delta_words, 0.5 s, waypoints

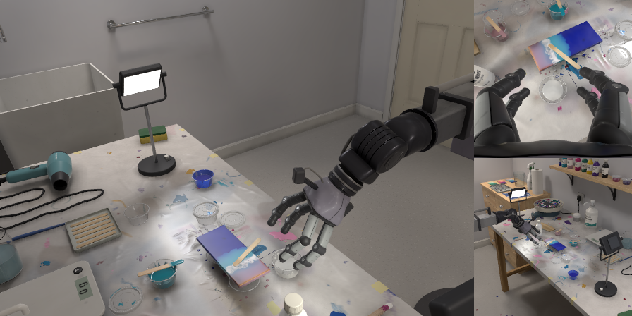R 61 497 571, -67 74 -8, -13 0 99, 84, tips 18 -51 146, 18 50 147, -18 50 147, -18 -50 147. Camera 572, -3 48 88, 100 7 0

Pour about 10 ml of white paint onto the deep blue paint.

R right 2 down 23 near 2 tipaway 1 tipright 8 close 13t500507500i500493500m500493500r500507500
